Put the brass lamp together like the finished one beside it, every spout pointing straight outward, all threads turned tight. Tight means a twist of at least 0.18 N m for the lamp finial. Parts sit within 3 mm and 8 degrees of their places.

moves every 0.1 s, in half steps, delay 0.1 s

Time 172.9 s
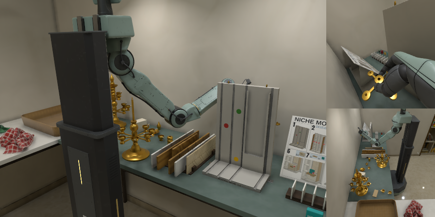C516 R624601567571570495492500400013t519533648i521576649m508554576r486551567e511597566

R488376517498488481500
R487374516500486480500
R486374511501486479500
R482376506501484476500
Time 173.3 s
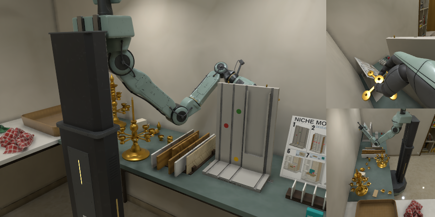C516 R622573571580560501502500400013t519533648i521576649m508554575r486551567e512594569

R479378499503482475500
R477380490505480473500
R472386468505476473500
R468398444504474476500
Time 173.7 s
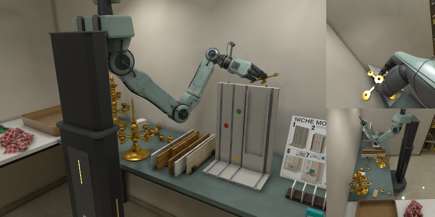C516 R618545571589544514515500401013t519533648i521576649m508554575r486551567e515592570

R465428413503474485500
R465458390502476493500
R467488384501482502500
R471508385498486507500
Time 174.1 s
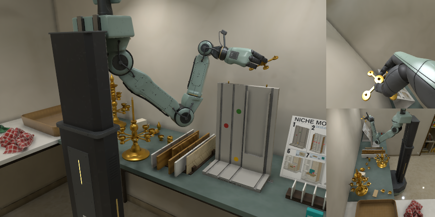C516 R610528554589533532534500406013t519533648i521576649m508554575r486551567e519593556

R471524385494488512500
R467536384491488515500
R465544385492490516500
R466552389491490517500
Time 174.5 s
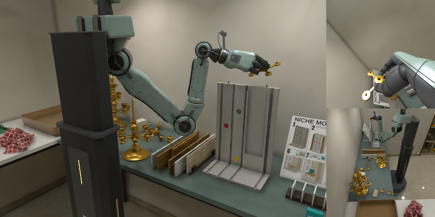C516 R603533529582542539544500410013t519533648i521576649m508554575r486551567e519596534

R466560395489490519500
R462566400488490520500
R457574409488490520500
R454582419489488519500
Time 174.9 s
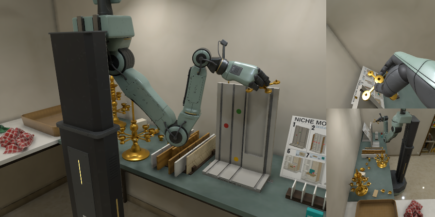C516 R594547506572556542551500414013t519533648i521576649m508554575r486551567e510600515

R449592436491488517500
R444600452491486515500
R445606475492486509500
R445612492497486505500
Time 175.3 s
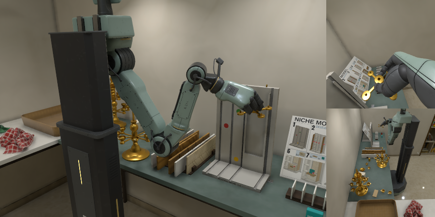C516 R582567491560567544559500419013t519533648i521576649m508554575r486551567e494609508

R455608505498490504500
R465598510498494501500
R477576510500496500500
R488552504
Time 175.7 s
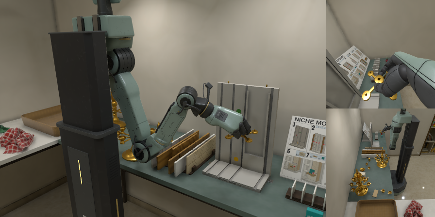C516 R572591491554570547566500424013t519533648i521576649m508554575r486551567e473619518

R496526501
R498508501500500500500
hold
hold
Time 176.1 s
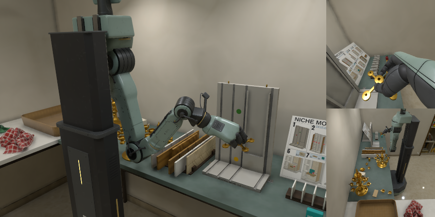C516 R570598492554569548566500425013t519533648i521576649m508554575r486551567e467621522

hold
R500494500
R500486500e500486500
R500474500e497472502
R500462500t506539485i507465485e498462501
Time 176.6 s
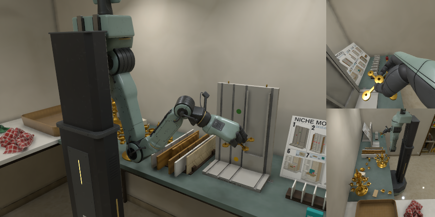C516 R570597492554569548566500425013t519533648i521576649m508554575r486551567e467620522

R497454500e503458498
R499448498e506458495
R500450500e505458496
R500456500e502458499
